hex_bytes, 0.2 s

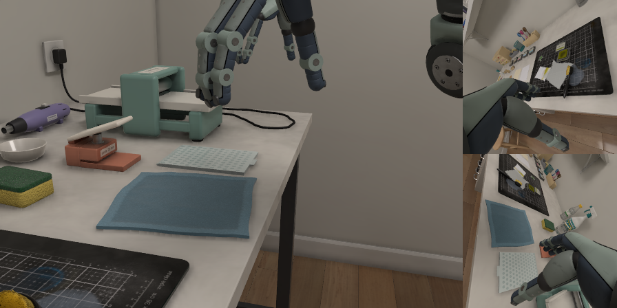R 64 79 765, 0 100 0, -87 0 -49, 81, tips 13 -10 103, 18 89 104, 3 90 105, -11 90 102. L 27 55 335, 0 100 0, 87 0 49, 81, tips 13 10 103, 18 -89 104, 3 -89 105, -11 -90 102. Camera 275, 0 32 95, 100 -1 0

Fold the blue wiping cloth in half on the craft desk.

7FB8047FE8008008000008008008008008008008008008008008008007FE8027FB800800800000800800800800800800800800800800800800
